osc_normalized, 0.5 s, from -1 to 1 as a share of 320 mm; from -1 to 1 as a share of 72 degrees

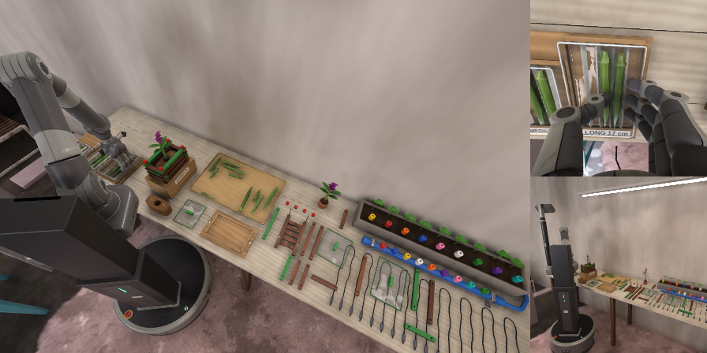R 488 116 60, 0 0 -100, -53 -85 0, 23, tips 0 -25 177, 30 22 178, 0 22 179, -30 22 179. Base. Camera -421 -517 1139, 57 -11 -81, -10 -99 6

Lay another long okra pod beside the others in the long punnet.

[0.006, -0.006, 0.059, 0.000, 0.000, 0.000, 0.61, 0.000, -0.014, -0.003, 0.000, 0.014, -0.003, 0.000, 0.008, -0.001, 0.000, 0.013, -0.003, 0.000, 0.000, 0.000]
